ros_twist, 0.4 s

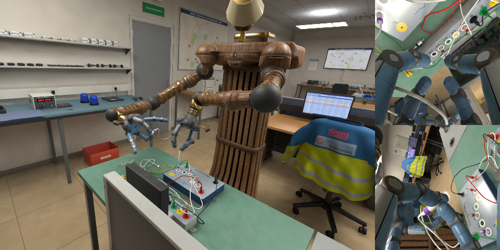R 668 -86 309, -25 95 -19, -40 -28 -87, 4, tips 0 -11 162, 123 0 175, 0 12 162, -116 0 177. L 550 -10 238, 51 0 -86, -2 100 -1, 37, tips 0 28 179, 28 0 179, 0 -28 179, -29 0 179. Base. Camera 1219 665 661, -70 -65 -30, -69 72 5

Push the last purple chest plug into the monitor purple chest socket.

right_twist: {linear: {x: 0.001, y: 0.154, z: -0.074}, angular: {x: 0.00, y: 0.00, z: 0.00}}
right_gripper: {position: 0.000}
right_thumb: {thumb_x: 0.000, thumb_y: 0.000, thumb_z: 0.000}
right_index: {index_x: 0.000, index_y: 0.000, index_z: 0.000}
right_middle: {middle_x: 0.000, middle_y: 0.000, middle_z: 0.000}
right_ring: {ring_x: 0.000, ring_y: 0.000, ring_z: 0.000}
left_twist: {linear: {x: 0.030, y: 0.034, z: 0.039}, angular: {x: 0.09, y: -0.52, z: -0.41}}
left_gripper: {position: 0.037}
left_thumb: {thumb_x: 0.000, thumb_y: 0.000, thumb_z: 0.000}
left_index: {index_x: 0.000, index_y: 0.000, index_z: 0.000}
left_middle: {middle_x: 0.000, middle_y: 0.000, middle_z: 0.000}
left_ring: {ring_x: 0.000, ring_y: 0.000, ring_z: 0.000}
cmd_vel: {linear: {x: 0.000, y: 0.000}, angular: {z: 0.000}}
